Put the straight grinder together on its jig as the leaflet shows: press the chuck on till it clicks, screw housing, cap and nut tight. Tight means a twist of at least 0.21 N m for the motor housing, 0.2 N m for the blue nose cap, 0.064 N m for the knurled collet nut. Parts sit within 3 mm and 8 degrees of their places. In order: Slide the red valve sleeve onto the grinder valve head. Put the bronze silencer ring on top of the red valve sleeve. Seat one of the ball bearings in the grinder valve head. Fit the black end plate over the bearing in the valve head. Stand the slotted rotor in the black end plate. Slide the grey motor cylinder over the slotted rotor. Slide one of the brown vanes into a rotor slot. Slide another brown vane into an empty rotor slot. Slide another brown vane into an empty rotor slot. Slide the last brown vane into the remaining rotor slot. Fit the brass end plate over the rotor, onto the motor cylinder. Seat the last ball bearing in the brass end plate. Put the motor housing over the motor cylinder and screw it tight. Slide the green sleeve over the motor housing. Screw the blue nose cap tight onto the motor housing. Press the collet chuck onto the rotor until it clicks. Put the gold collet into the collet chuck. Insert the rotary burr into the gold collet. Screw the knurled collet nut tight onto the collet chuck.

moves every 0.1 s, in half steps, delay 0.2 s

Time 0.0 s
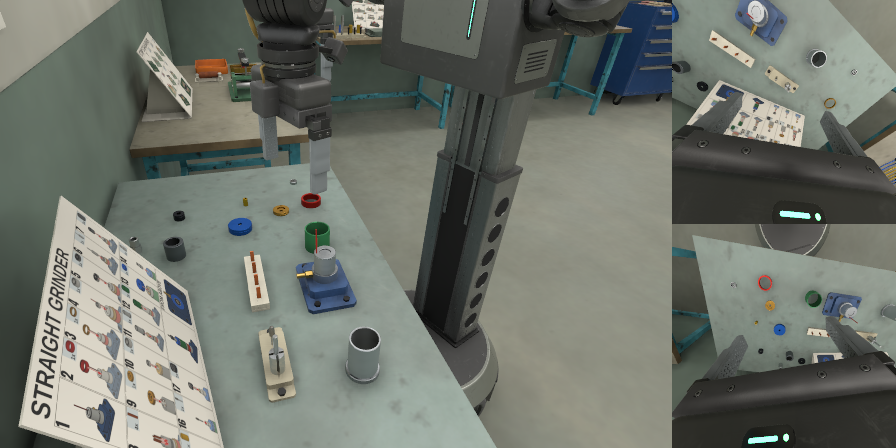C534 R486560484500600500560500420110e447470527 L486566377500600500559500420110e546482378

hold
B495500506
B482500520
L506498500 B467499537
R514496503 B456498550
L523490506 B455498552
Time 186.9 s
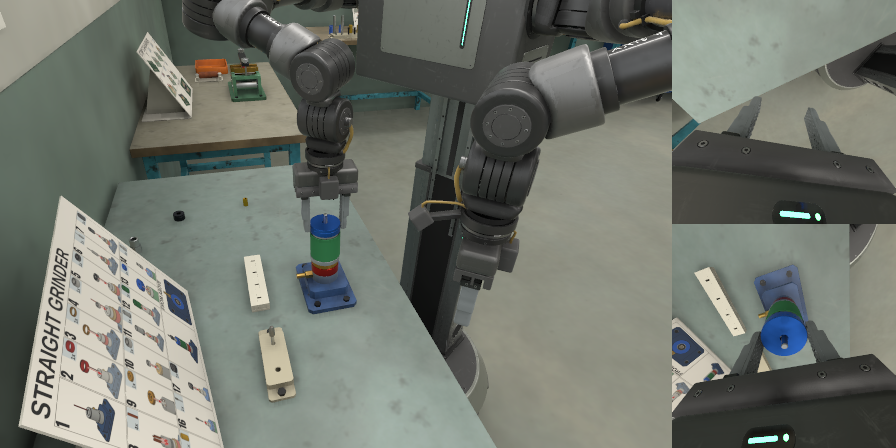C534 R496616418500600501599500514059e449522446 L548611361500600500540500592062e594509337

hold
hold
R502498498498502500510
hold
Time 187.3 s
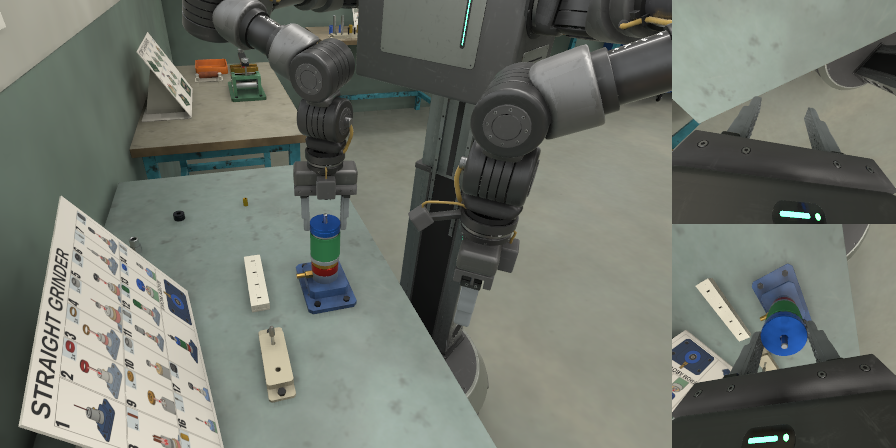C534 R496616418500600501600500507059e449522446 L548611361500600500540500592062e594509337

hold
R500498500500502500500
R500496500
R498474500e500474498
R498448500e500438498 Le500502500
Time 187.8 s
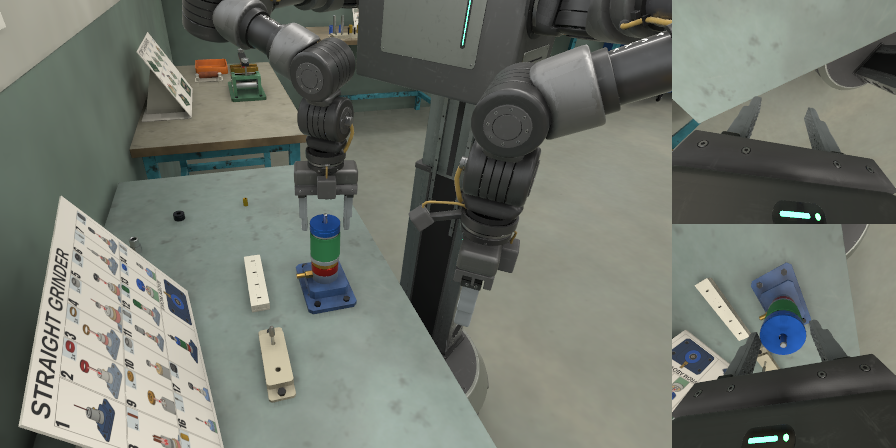C534 R496615418500600500600500506069e448522446 L548611361500600500540500592062e594509337

R494422502500498500500e498412504
R485410507500494500469e489408517 Le498496500
R451428514500482500500
R415462521500470500500
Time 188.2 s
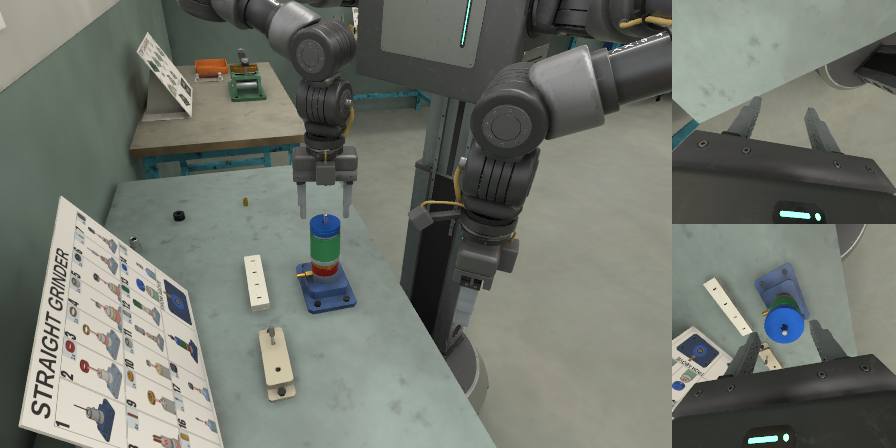C534 R495604418500600500600500507069e448507447 L548611361500600500540500592062e594509337

R390506527502464500500
R382534528500462500500
R382550530500460500500e437522569
R384550529500460500500
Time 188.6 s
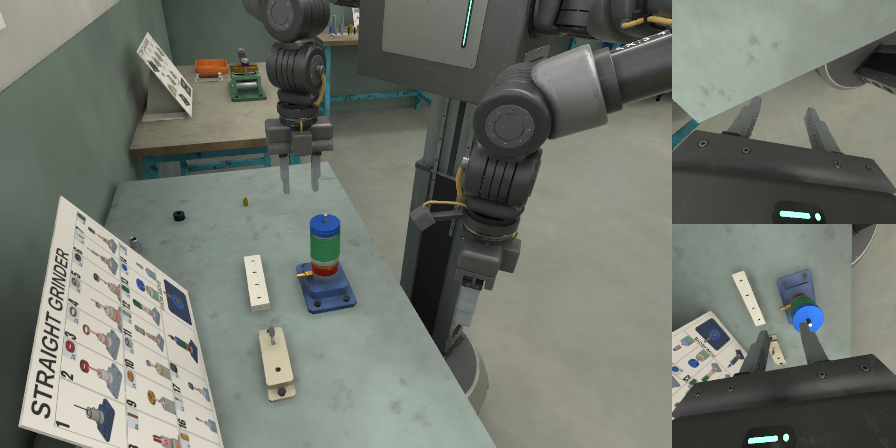C534 R478599422500600500596500527038e435504460 L548611361500600500540500592062e593508337

R386548529500460500500
R384550529500460502500
R384550527500460502500
R382550528500458500500e470518553
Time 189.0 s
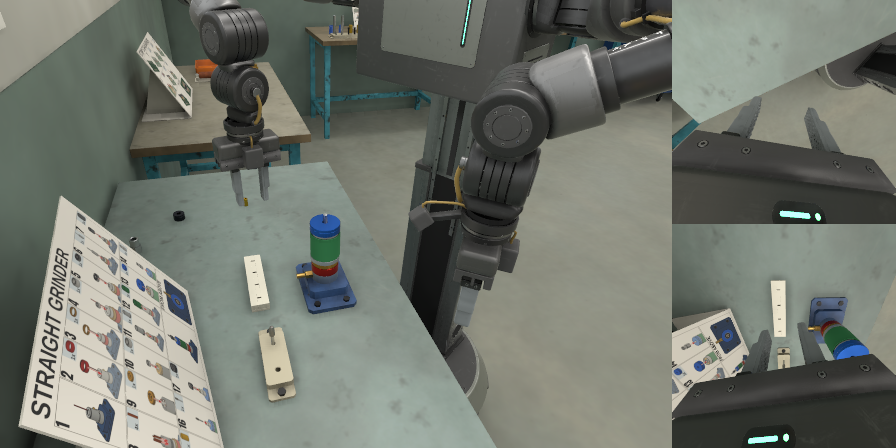C534 R455609428501600500585499552038e425509474 L548611361500600500540500592062e593508337

R382548528498458500500e477514544
R384548527498460502500e477530544
R384548529498460502500e481540540 Le500502500
R384550531500460500500e487548533
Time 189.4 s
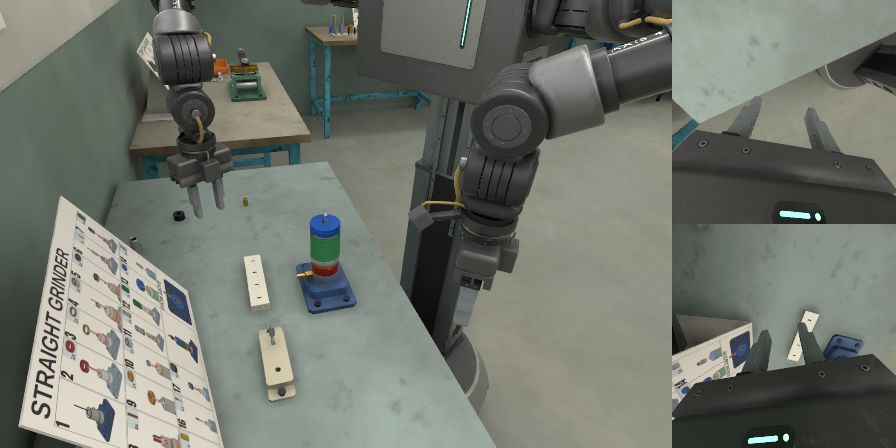C534 R431619433501600500567499575038e420514483 L548611361500600500540500592062e593508337

R384548527500460500500e493546519
R386550527500460502500e499552508
R386548525498460502500e504558504
R394546527498462502500e509558491
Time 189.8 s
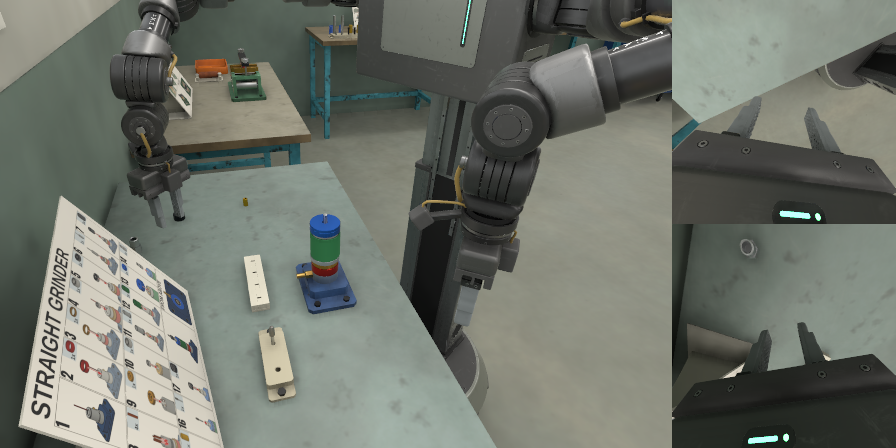C534 R407629439501600501544499590038e418524487 L548611361500600500540500592062e594509337

R417536521500470502500e517550481
R443526513500480502500
R470512504500490502500
hold
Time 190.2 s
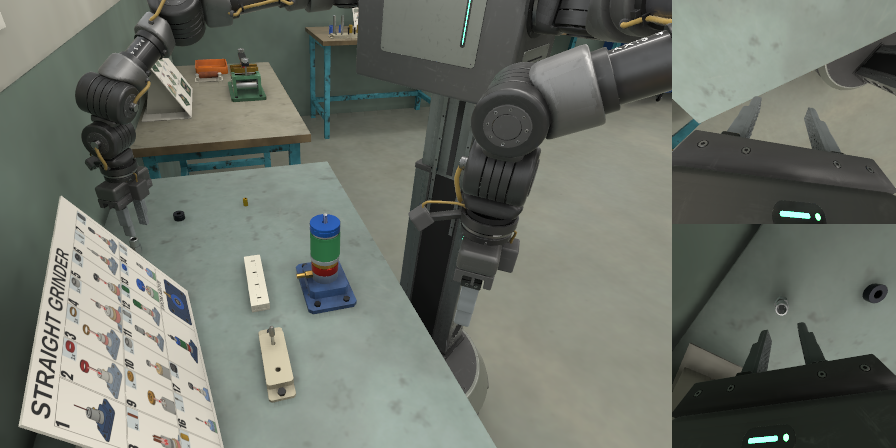C534 R388637444500600501521499598038e421534484 L548611361500600500540500592062e593509337

hold
hold
hold
R502518504
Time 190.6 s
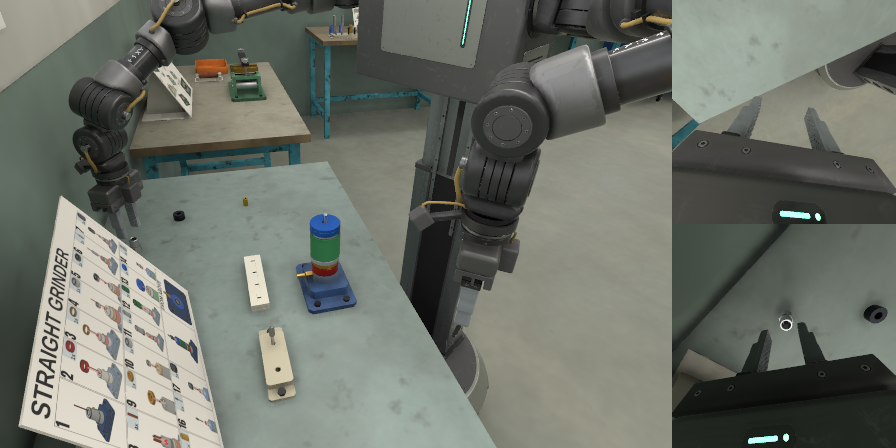C534 R385638445500600501518499598038e421535483 L548611361500600500540500592062e593509337

R502534506
R502544504
R500542500498498500500
R502542500e519546486
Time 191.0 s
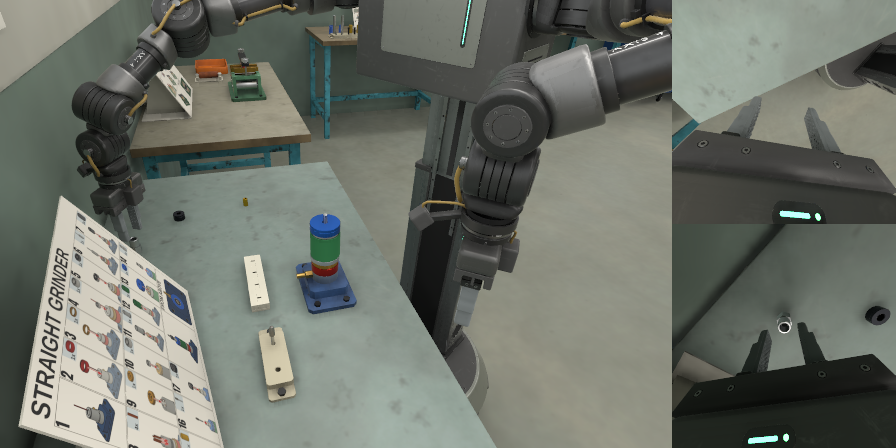C534 R386643445500600501519499598038e423539482 L548611361500600500540500592062e593509337

R500536502e521544486
R502524500e515530489
R500510500500500500462e507512493
hold
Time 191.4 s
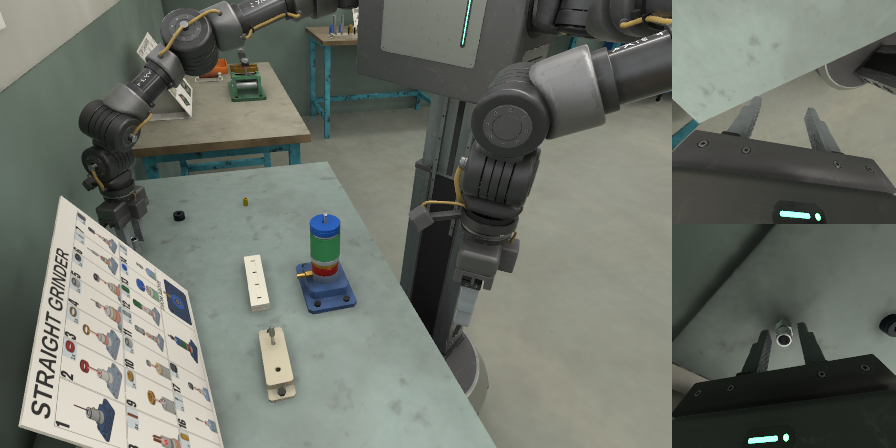C534 R386651445500600500518500598038e427547480 L548611361500600500540500592062e593509337

hold
hold
hold
hold
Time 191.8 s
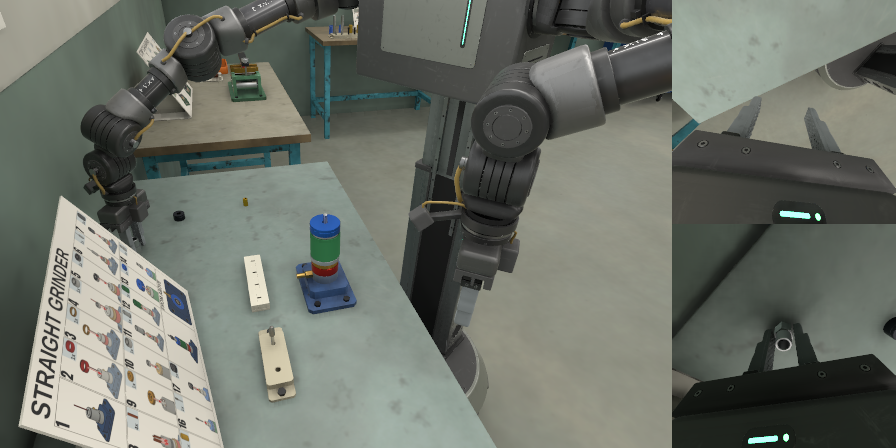C534 R386651445500600500518500598022e427548479 L548611361500600500540500592062e593509337

R502496500
R514480497
R531460491500498500500
R565448485500492500500
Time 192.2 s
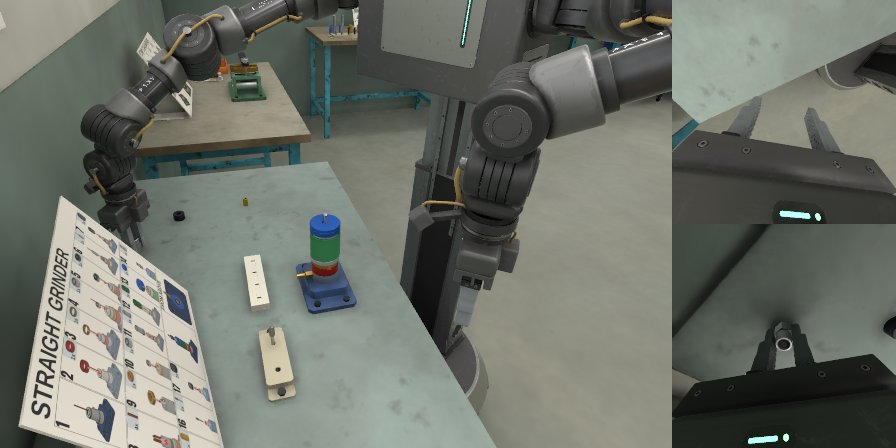C534 R387650445500600500518500598022e426546481 L548611361500600500540500592062e593509337

R597444478500488500500
R614444473500486500500
R618446470500486498500
R618448470502486498500e497462490
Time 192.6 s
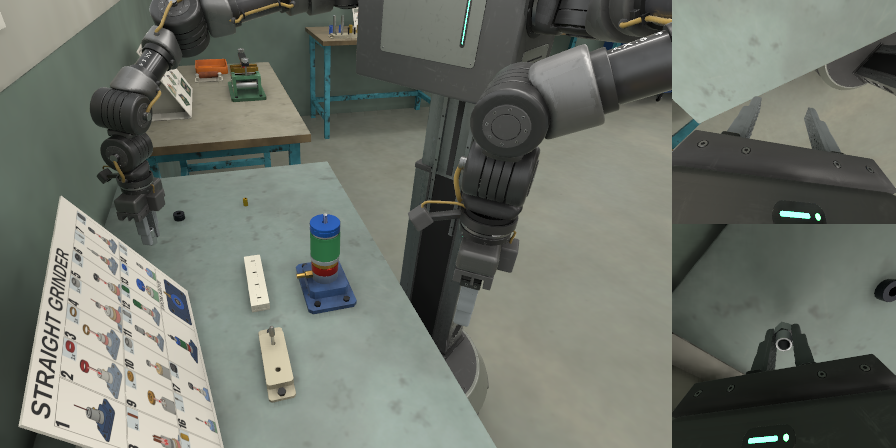C534 R403639441499600500511500599022e419535489 L548611361500600500540500592062e593509337

R620448470502486498500
R620446470500486498500
R620448470500486498500
R620448470502486498500
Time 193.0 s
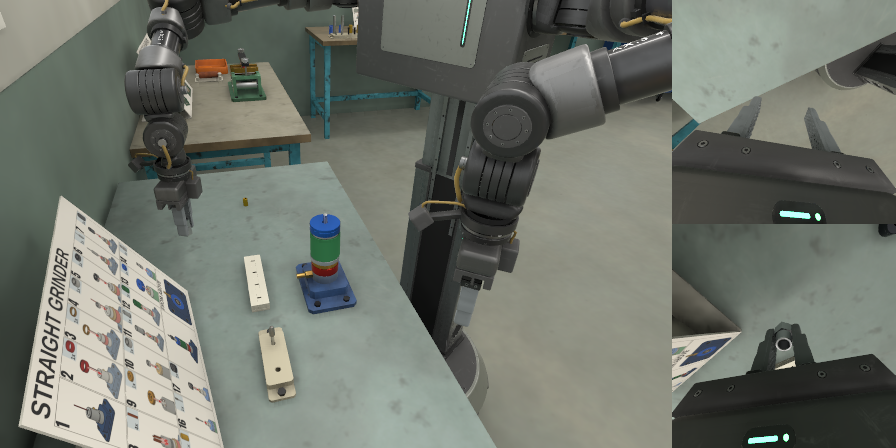C534 R427629435499600500501500600022e419528487 L548611361500600500540500592062e593509337

R620448470502486498500e525474440
R618448470502486500500e531472433
R620448470500486500500e538462427
R618448472500486500500e546450422
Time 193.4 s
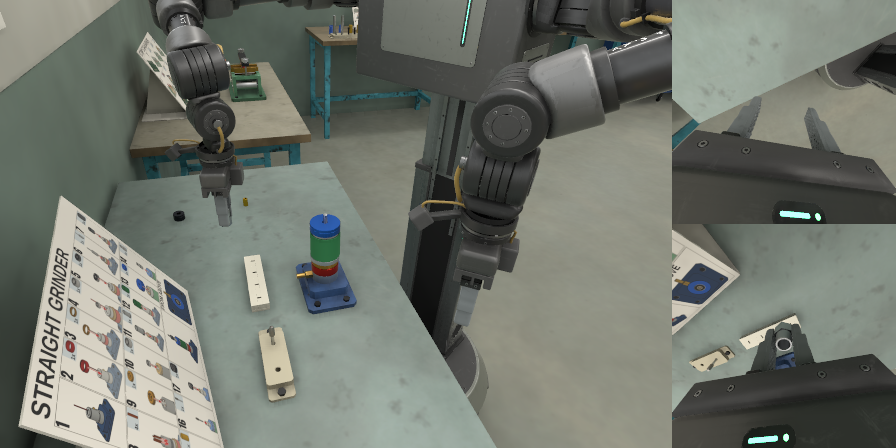C534 R451618429500600500492500600022e423523476 L548611361500600500540500592062e593509337

R618446470502486498500e556448419
R618448472502486498500e564460421
R618448470500486498500e572444422
R614452473500486500500e576444426
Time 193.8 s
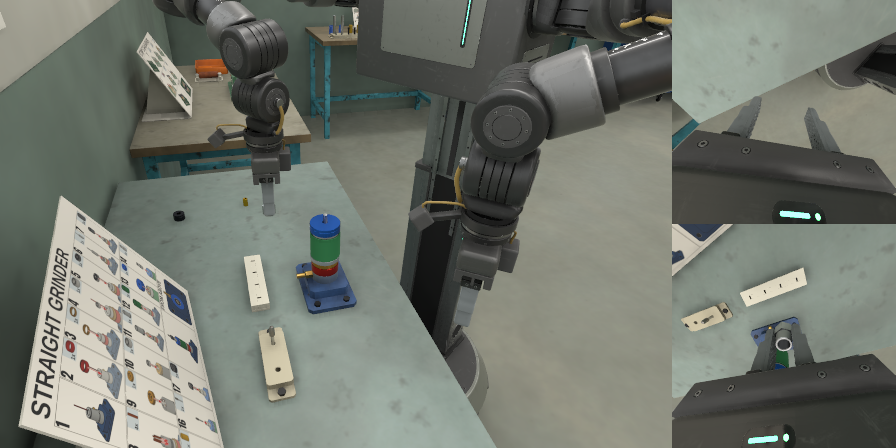C534 R475607423500600500482500598022e434513460 L548611361500600500540500592062e594509337

R606460475500488500500e577458434
R573494484502492500500e551494456
R535522491
R508528497
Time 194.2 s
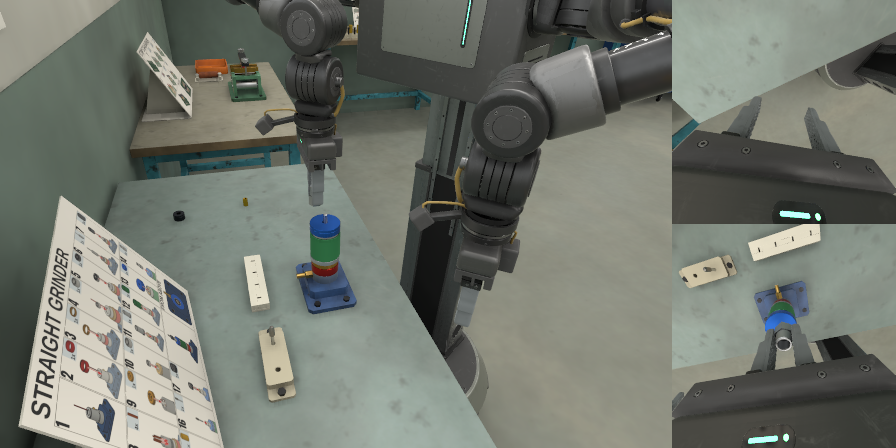C534 R495601418499600500474500597022e448506447 L549611361500600500540500592062e593509337

hold
hold
hold
hold
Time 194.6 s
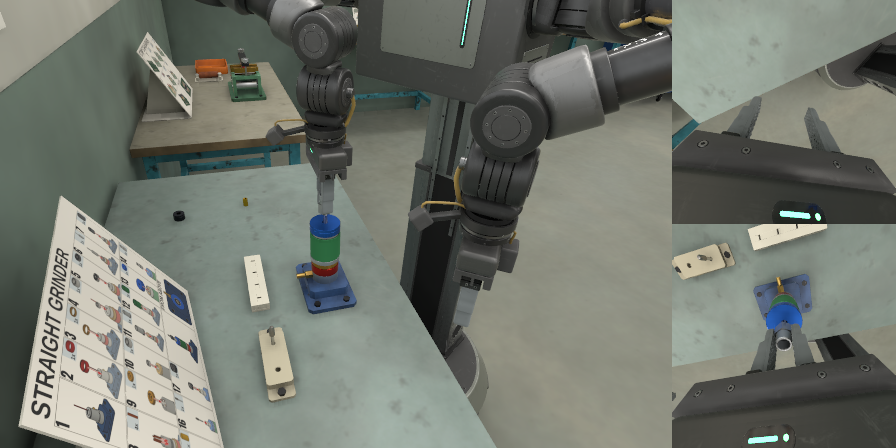C534 R496604418500600500474500596022e449509446 L548611361500600500540500592062e593509337

hold
hold
R500504502
R502508502
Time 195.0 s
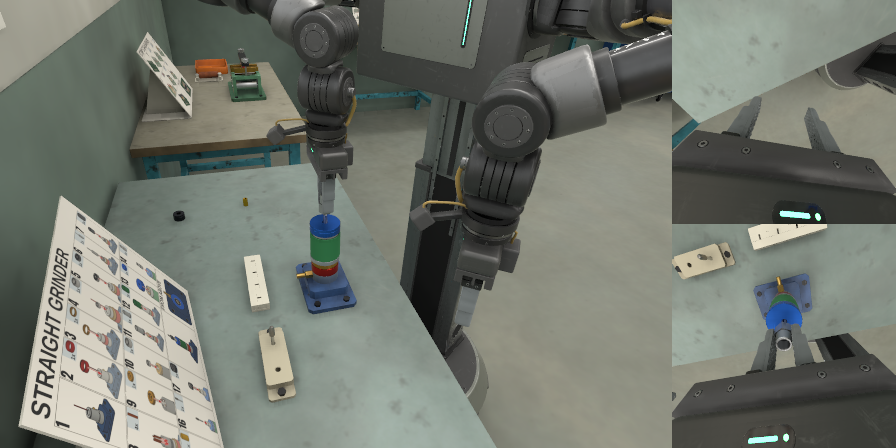C534 R496604418500600500474500596022e449509446 L548611361500600500540500592062e594509337

R502510502
R502508500
R500508500
R500508500
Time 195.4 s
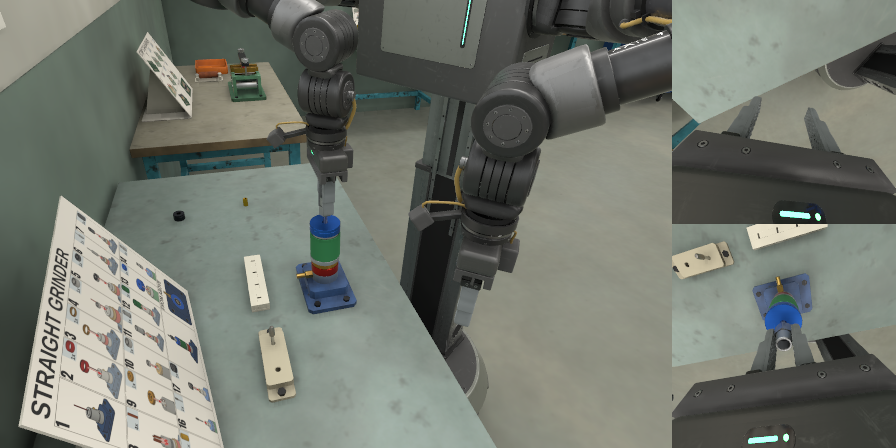C534 R496606418500600500474499596022e449510446 L548611361500600500540500592062e594509337

R500510500
R500510500
R500510500
R500508502
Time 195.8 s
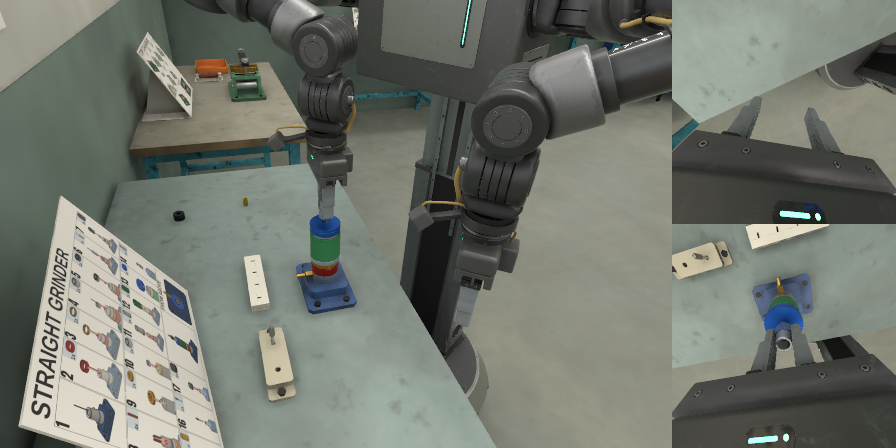C534 R496608418500600500474499596022e450512445 L548611361500600500540500592062e594509337

hold
R500502500
hold
hold
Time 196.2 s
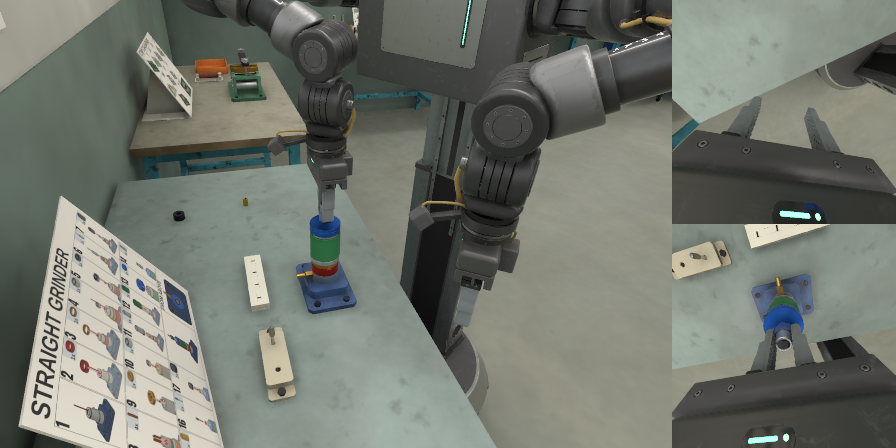C534 R496609418500600500474500596022e449513445 L548611361500600500540500592062e594509337

hold
R500502502
R500506502
R500510500
R500512500
R500514500
R500516500
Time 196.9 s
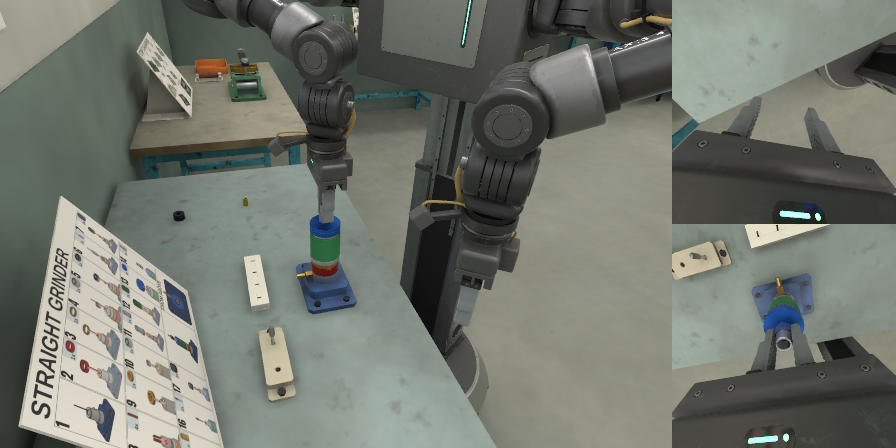C534 R496610418500600500474500596022e450513445 L548611361500600500540500592062e594509337

R500516500500500498500
hold
hold
R500506500
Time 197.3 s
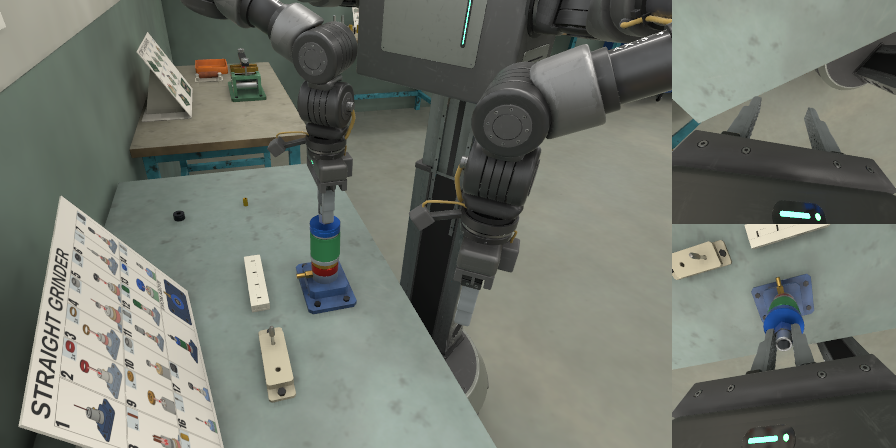C534 R496610418500600500474500596022e449513446 L548611361500600500540500592062e593509337

R500500500
R502496500
R502492502
R502492502
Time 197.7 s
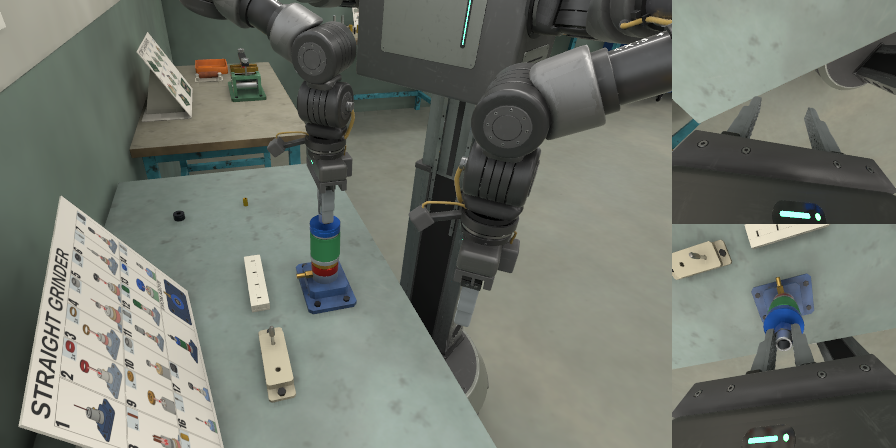C534 R496610418500600500474500596022e449513446 L548611361500600500540500592062e594509337

hold
hold
R502498500
R502500500500500500510
hold
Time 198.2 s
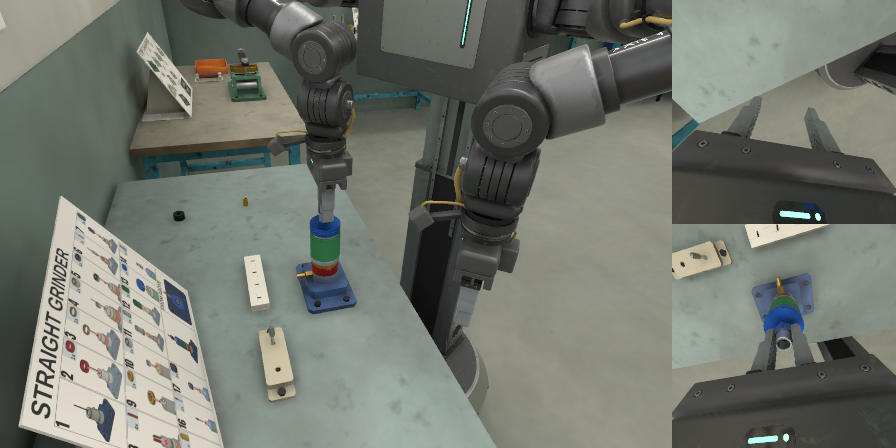C534 R496609418500600500474500596022e449513446 L548611361500600500540500592062e594509337

R500500502
hold
R498498500
R500474500
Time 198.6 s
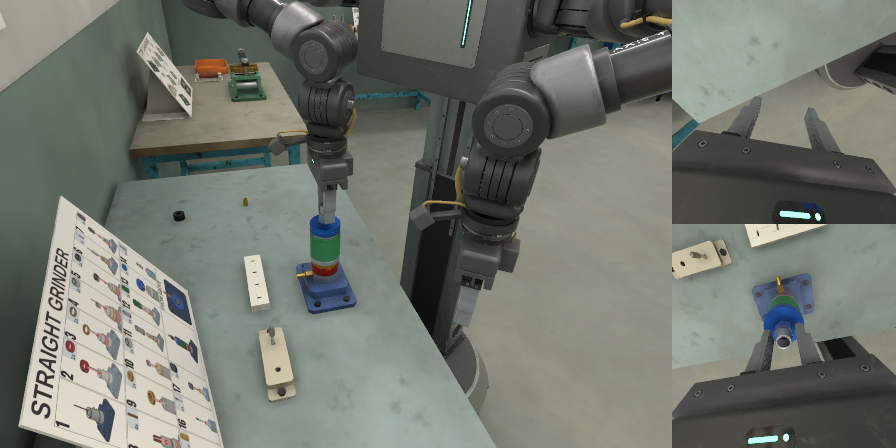C534 R496609418500600500474500596032e449513446 L548611361500600500540500592062e594509337

R498442502
R495414510500498500500
R484410525500494500497e484412529
R462444555500488500500e462432547
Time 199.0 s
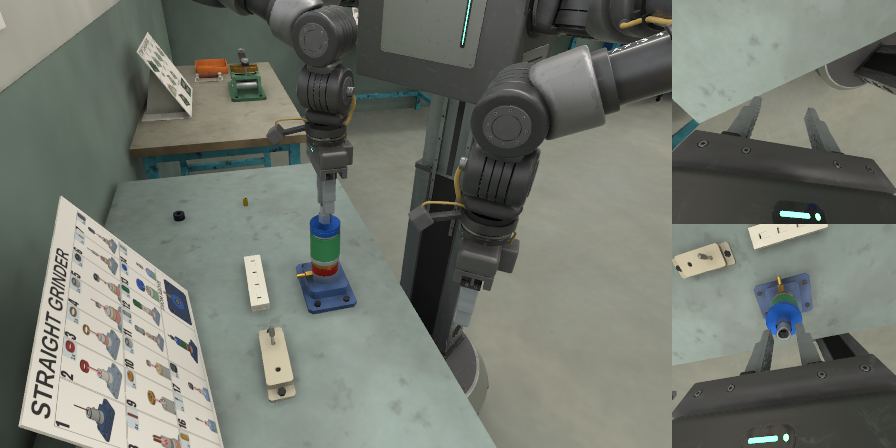C534 R496599418500600500473500596032e448506447 L548611361500600500540500592062e593509337

R440490583500484500500e439474563
R428530600502482500500
R424550602502482500500
R426558602500480500500
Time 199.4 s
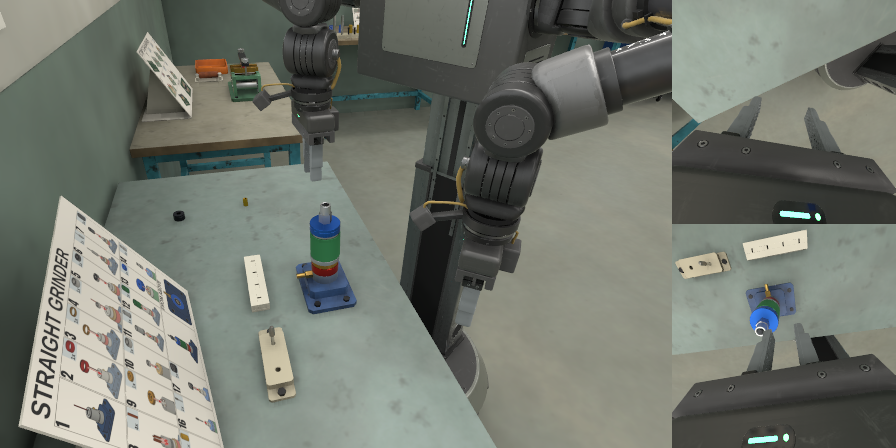C534 R486595433500600499464500593029e437498459 L549611361500600500540500592062e594509337

R430558602500480500500
R432556602500480500500e438548599
R430558604502480500500
R426558604500480500500
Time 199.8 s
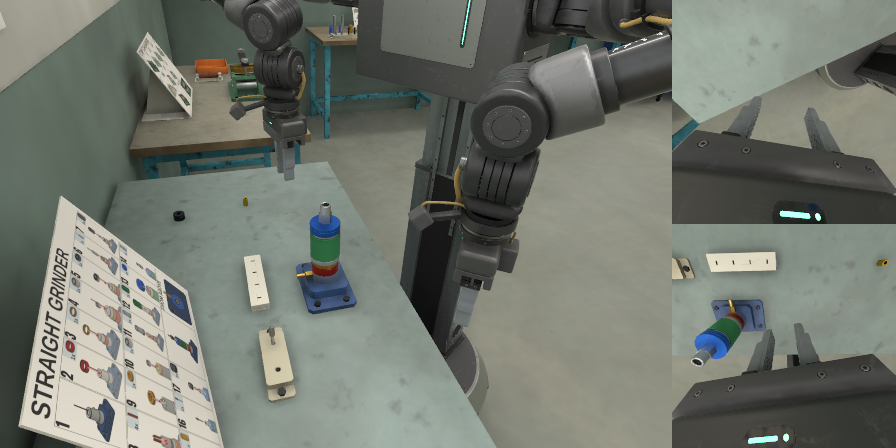C534 R471606453500600499451501587029e423509478 L548611361500600500540500592062e594509337

R428558602500482500500
R428558602500482502500
R430556602500480502500e480538650
R430558602500480502500e493546665
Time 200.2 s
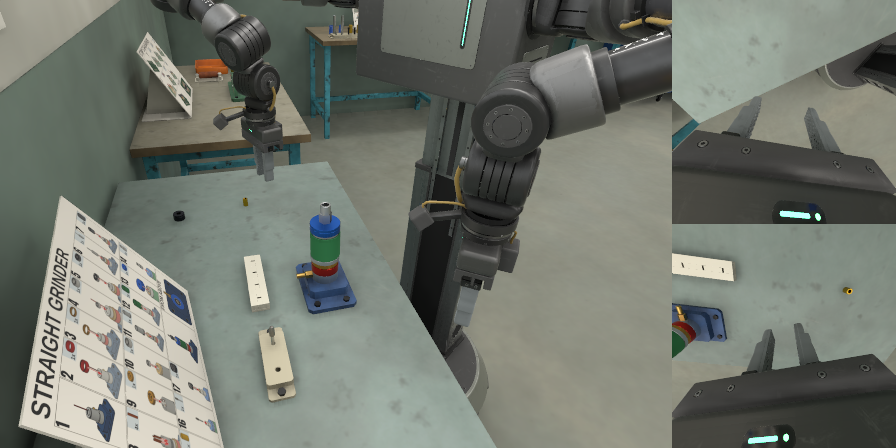C534 R457618474501600500440501580029e413520506 L548611361500600500540500592062e594509337

R430558600500480502500e507544666
R437566589500484500500e517536635
R449572570500486500500
R471570540
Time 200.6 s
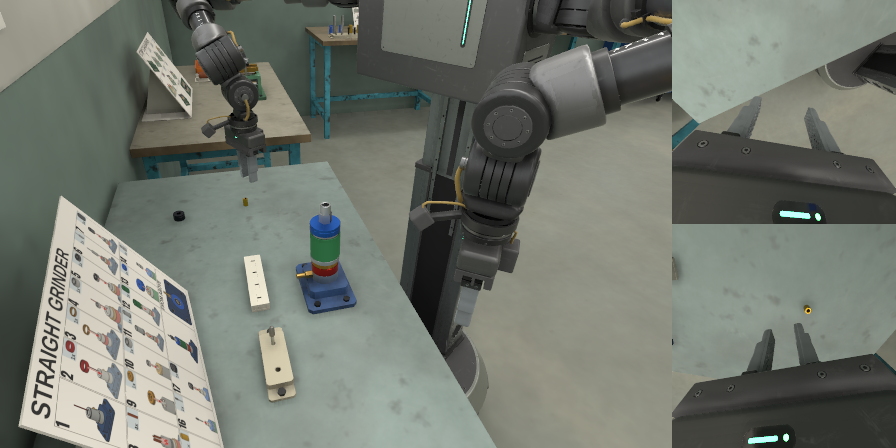C534 R443630494500600500430500571029e414528537 L548611361500600500540500592062e594508337

R489556515500496502500
R498532500
hold
hold
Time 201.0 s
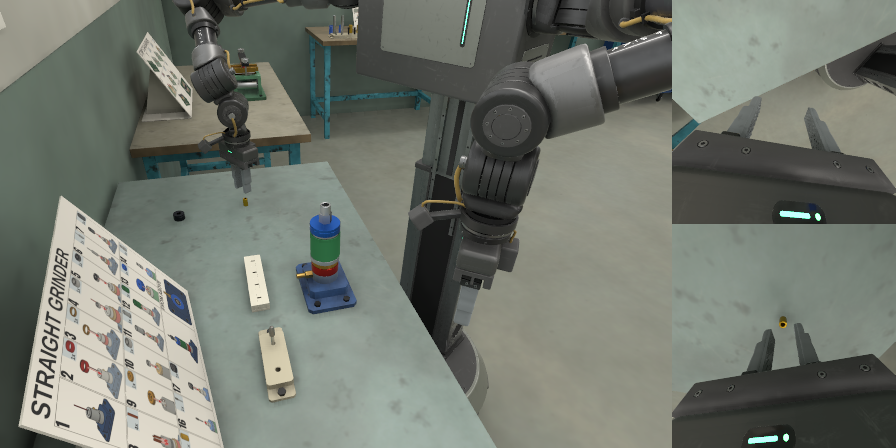C534 R439642499500600501427500569029e416533542 L548611361500600500540500592062e594509337

hold
hold
R502514500
R504528502
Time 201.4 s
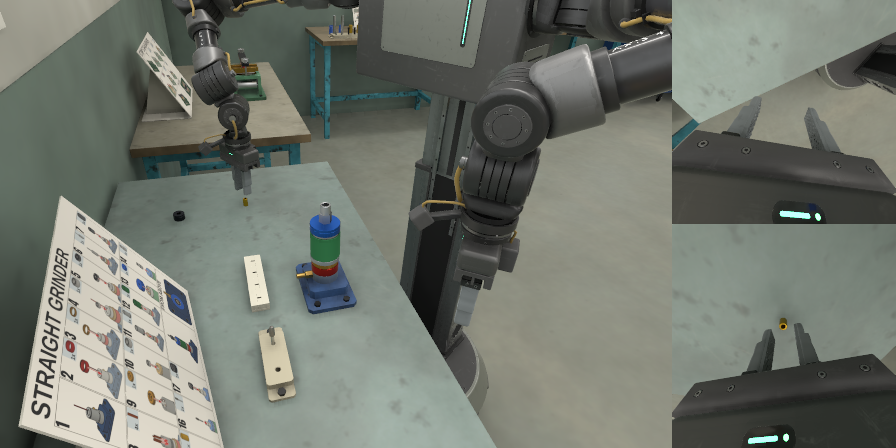C534 R439642499500600500427500569029e416533542 L548611361500600500540500592062e593509337

R506534502
R502530502
R500518500498500500500
R500508500498500500471
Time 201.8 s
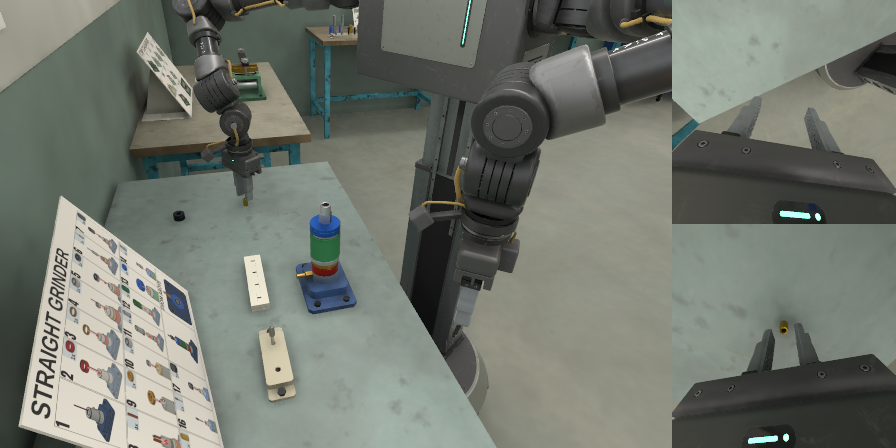C534 R440648499500600500427500569029e416537540 L548611361500600500540500592062e593509337

hold
hold
R500500500
R500496498
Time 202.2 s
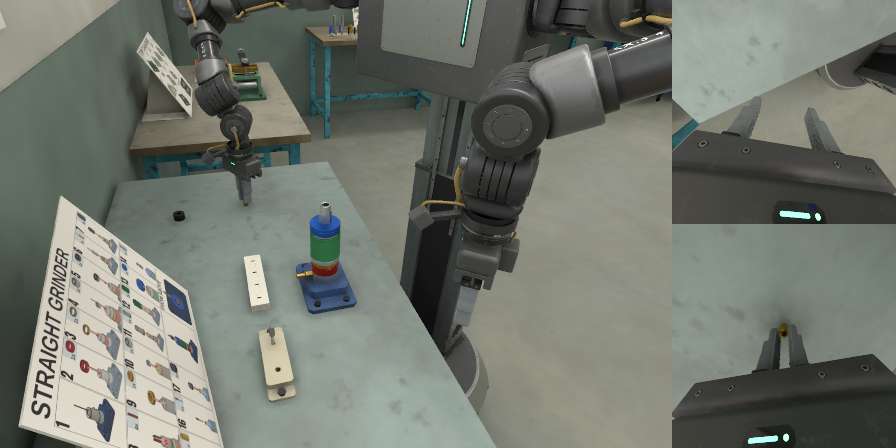C534 R440649499500600499427500569012e416538540 L548611361500600500540500592062e593509337

R507478489
R518456474
R538442447
R556438421e484482397
R567438404e485478363
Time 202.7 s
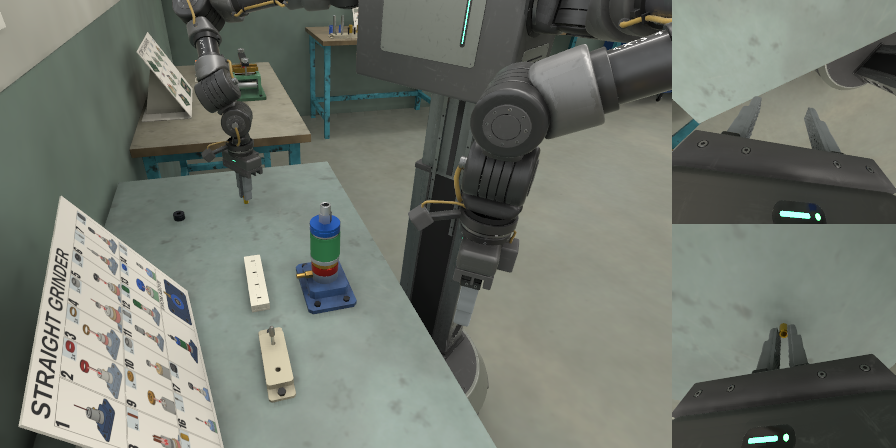C534 R442643496500600499427501569012e415535536 L548611361500600500540500592062e593509337

R566436402
R568436402
R567436404
R567436406
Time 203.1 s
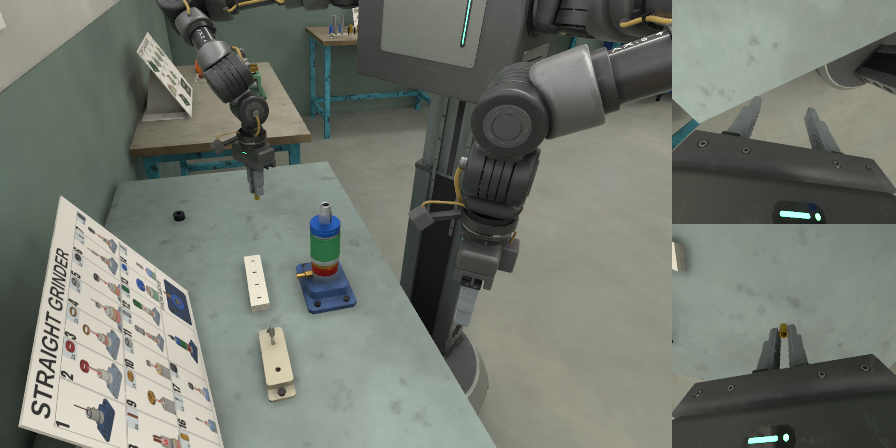C534 R455630477500600499427500569012e414530508 L548611361500600500540500592062e593509337

R569434404e541448360
R568436402e546444372
R568434402e555442383 Le500498500
R568434402e560430395
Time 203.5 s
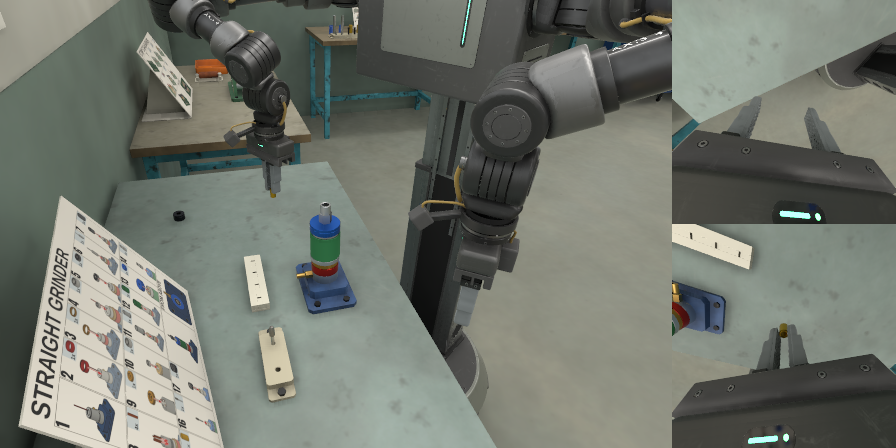C534 R468617458500600499427500569012e421521480 L548611361500600500540500592062e593509337

R569434404e568418402
R569434404e577422412
R569436404e574438426
R567438404500500498500e569452438
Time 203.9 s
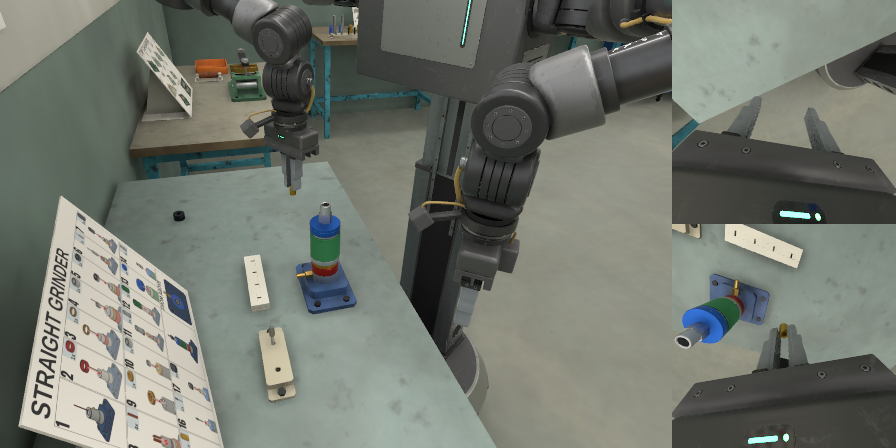C534 R482604438499600500427500569012e435506460 L548611361500600500540500592062e593508337

R559450413e568466446
R539486441
R520520470
R505526492
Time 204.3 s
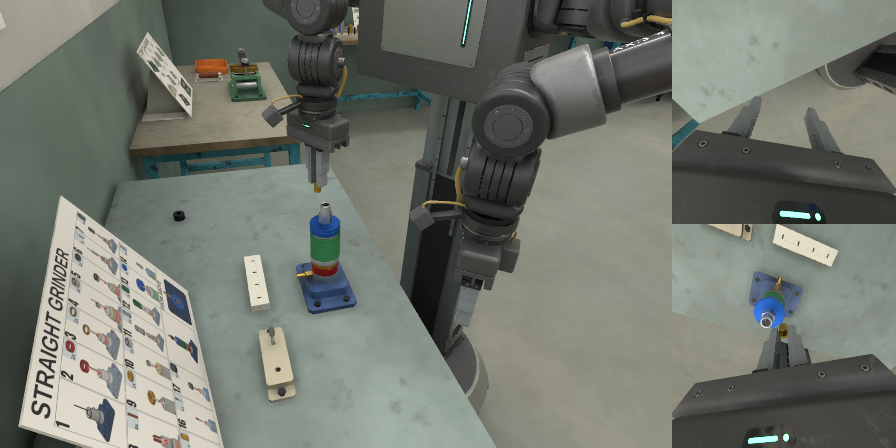C534 R495593420500600500427500569012e448499448 L548611361500600500540500592062e593508337

hold
hold
hold
hold
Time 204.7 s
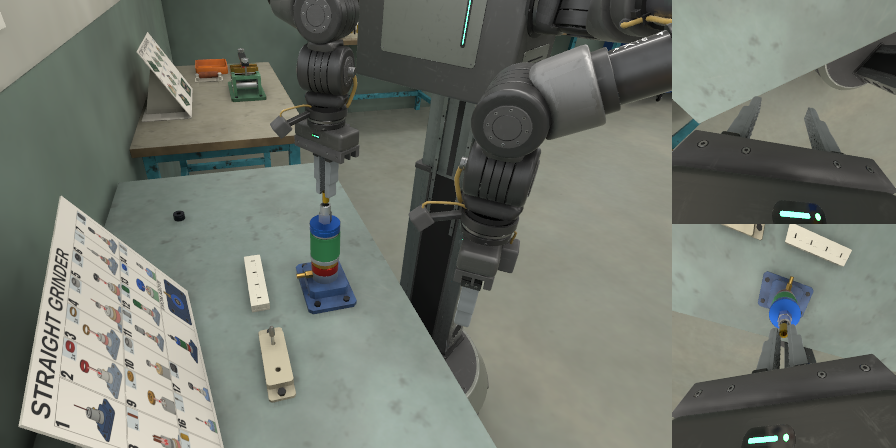C534 R496597418500600500427501569012e449502447 L548611361500600500540500592062e593508337

R500502500
R500508500
R500510502
R500510502
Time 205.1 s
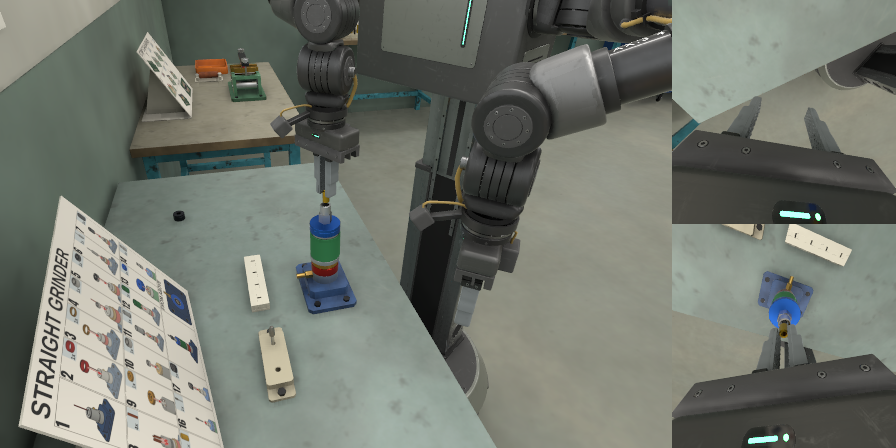C534 R496597418500600500427500569012e449502447 L548611361500600500540500592062e593508337

R500508500
R500508500
R500508500
R500510500
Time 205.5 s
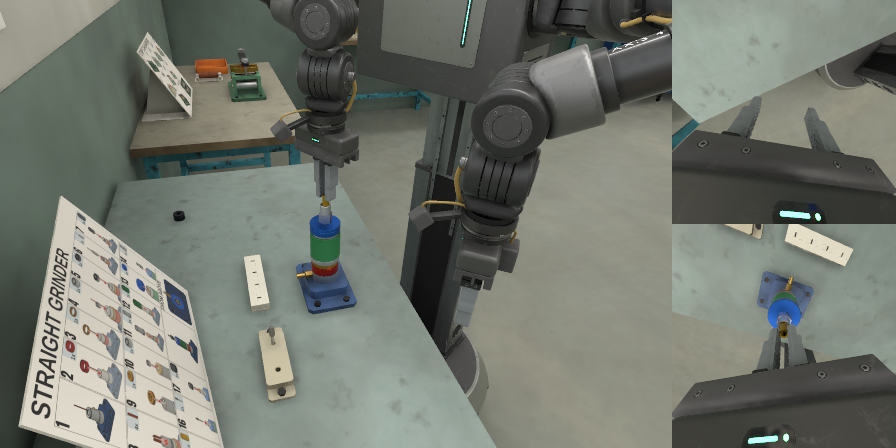C534 R496599418500600500427500569012e449504447 L548611361500600500540500592062e593508337

R500510500
R502512500
R500510500
hold
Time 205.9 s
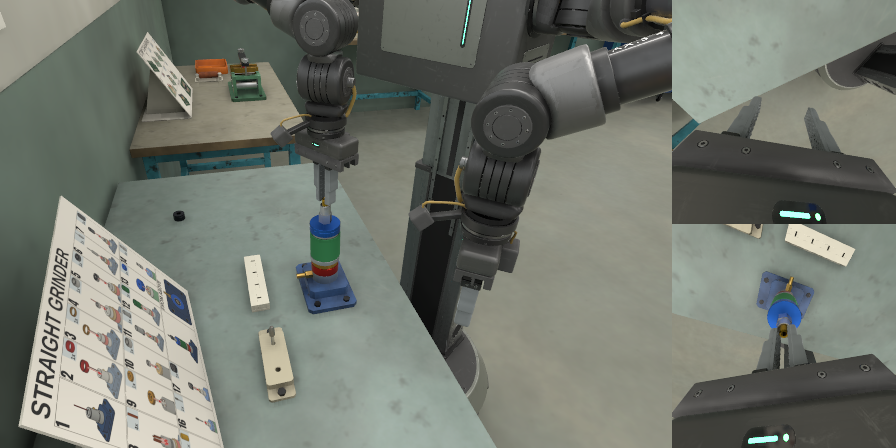C534 R496601418500600500427500569012e449506446 L548611361500600500540500592062e593508337

R500502500
hold
hold
hold
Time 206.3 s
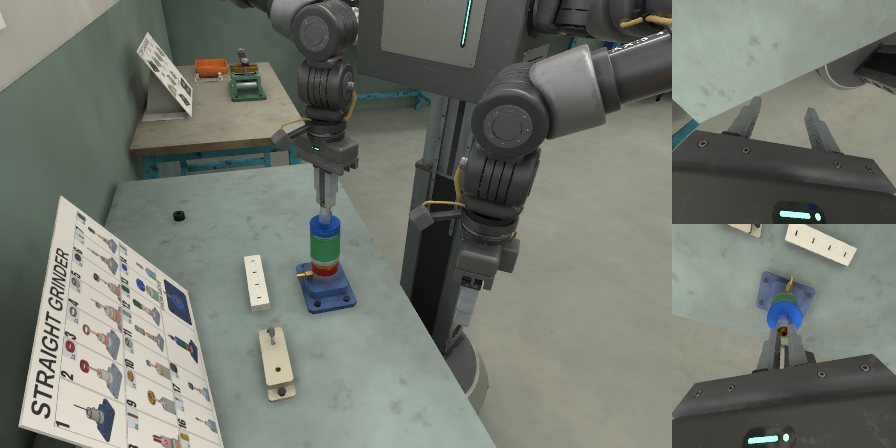C534 R496602418500600500427501569012e449506446 L548611361500600500540500592062e593508337

R500500502500500500510 L474508506500488500464
R500496502 L445516510500474500500
R494474504 L411526517500460500500
R483454513 L389530521500448500500
R451466538 L378534524500444502500e388534529
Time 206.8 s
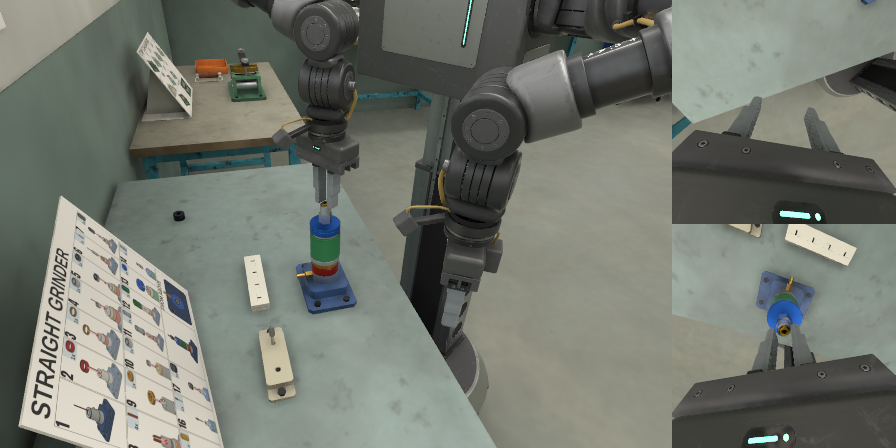C534 R496601418500600500427500569022e449505447 L539614362500600500524500597046e583511338

R419496567 L374536526500440502500e384536535
R398520582 L374536526498440500500
R396528585e419512593 L372534526498440500500
R396530585 L374536524500442502500
